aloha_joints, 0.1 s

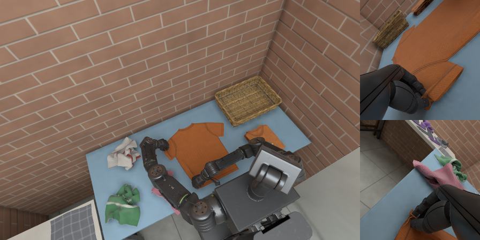R joints 41 15 -91 106 39 -52 2, 271 127 14, 0 1 -100, 1 100 1, 1, tips 12 29 106, 18 44 106, 3 42 107, -11 42 103, -23 45 92. L joints 64 25 -88 31 127 -63 -97, 594 213 14, 0 0 -100, -8 100 0, 3, tips 13 -31 105, 18 -47 105, 3 -46 105, -11 -42 103, -24 -45 92. Torso joints 779. Base. Camera -11 277 1328, 50 -17 -85, -42 -90 -7
[1.119, 0.429, -1.542, 0.535, 2.210, -1.108, -1.692, 0.04, 0.013, -0.031, 0.105, 0.018, -0.047, 0.105, 0.003, -0.046, 0.105, -0.011, -0.042, 0.103, -0.024, -0.045, 0.092, 0.721, 0.266, -1.596, 1.852, 0.684, -0.915, 0.043, 0.02, 0.012, 0.029, 0.106, 0.018, 0.044, 0.106, 0.003, 0.042, 0.107, -0.011, 0.042, 0.103, -0.023, 0.045, 0.092, 0.779, 0.000, 0.000, 0.000]

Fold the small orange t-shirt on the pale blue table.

[1.115, 0.419, -1.540, 0.516, 2.212, -1.113, -1.702, 0.00, 0.013, -0.037, 0.105, 0.018, -0.042, 0.105, 0.003, -0.041, 0.105, -0.011, -0.038, 0.103, -0.024, -0.041, 0.092, 0.719, 0.269, -1.598, 1.845, 0.687, -0.908, 0.037, 0.00, 0.015, 0.051, 0.098, 0.017, 0.033, 0.102, 0.004, 0.035, 0.103, -0.011, 0.038, 0.102, -0.023, 0.040, 0.092, 0.778, 0.000, 0.000, 0.000]
